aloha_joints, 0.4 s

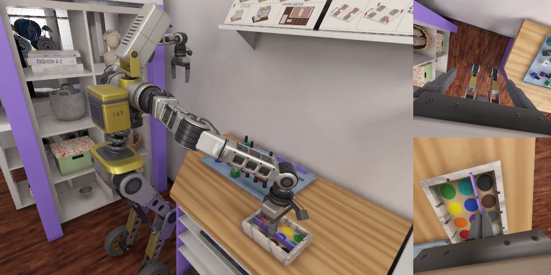R joints 83 111 -107 61 -76 71 -140, 113 -737 40, 0 0 -100, -100 4 0, 3. L joints 128 30 -98 97 -56 97 -114, 391 101 334, 0 0 -100, 0 -100 0, 110. Torso joints 378. Base. Camera -453 -981 628, 64 64 -43, 72 -69 5
[2.240, 0.526, -1.718, 1.689, -0.977, 1.699, -1.983, 1.00, 1.451, 1.934, -1.860, 1.063, -1.329, 1.245, -2.445, 0.03, 0.378, 0.000, 0.000, 0.000]

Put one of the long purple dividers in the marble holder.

[2.240, 0.526, -1.718, 1.689, -0.977, 1.699, -1.983, 1.00, 1.450, 1.935, -1.858, 1.064, -1.330, 1.247, -2.444, 0.17, 0.378, 0.000, 0.000, 0.000]
